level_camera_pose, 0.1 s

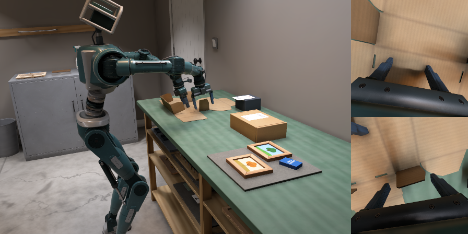R 148 512 1820, 17 98 6, 94 -18 28, 100. L 39 543 1964, 28 96 8, 28 0 -96, 80. Base. Camera 560, -2 30 95, 100 5 0
R537628705517598506594482528100 L510636741528596508528500404080 B500500500

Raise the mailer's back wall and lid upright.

R535630709517598505594482529100 L509639741527596508528500404080
